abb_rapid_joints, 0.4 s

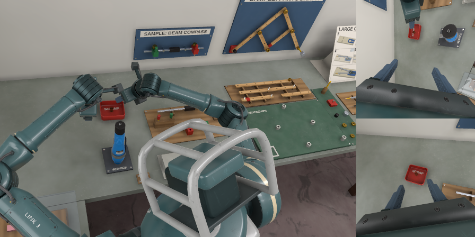R joints 82 32 -74 87 -123 74 45, 637 -130 170, 59 10 -80, 16 -99 0, 60. L joints 106 28 -80 95 -99 83 -44, 542 53 305, 51 -19 -84, -77 33 -55, 90. Torso joints 317. Base. Camera -164 316 1112, 49 -45 -74, -52 -84 17
T_ROB_R: MoveAbsJ [82.4,31.6,-74.2,86.6,-122.6,74.4,44.9], vmax, fine, tool0;
T_ROB_R: g_MoveTo 59.6;
T_ROB_L: MoveAbsJ [106.0,28.2,-80.2,95.2,-98.8,83.3,-44.4], vmax, fine, tool0;
T_ROB_L: g_MoveTo 89.7;
Set_torso [316.9];
Set_base [0.0,0.0,0.0];

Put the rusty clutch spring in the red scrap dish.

T_ROB_R: MoveAbsJ [82.8,32.2,-73.9,87.9,-122.0,75.6,45.3], vmax, fine, tool0;
